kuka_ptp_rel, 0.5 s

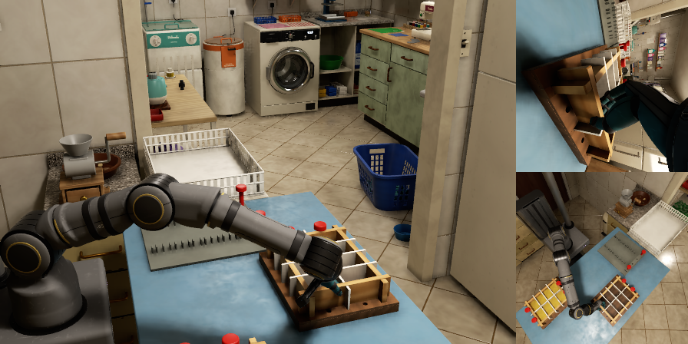R joints 22 61 -8 52 61 73 -151, 636 -123 67, 54 5 -84, -3 100 4, 9, tips 12 26 104, 20 48 106, 6 48 105. Torso joints 578. Base. Camera 190 -1015 752, 28 88 -39, 95 -31 -2

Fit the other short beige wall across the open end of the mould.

PTP_REL {A1 -0.04, A2 -0.03, A3 0.00, A4 0.00, A5 -0.01, A6 -0.01, A7 0.05}
GRIP(31.8)
SET_thumb({thumb_x -0.3, thumb_y -13.5, thumb_z 0.2})
SET_index({index_x 0.2, index_y 15.4, index_z -0.5})
SET_middle({middle_x 0.1, middle_y 14.9, middle_z 0.0})
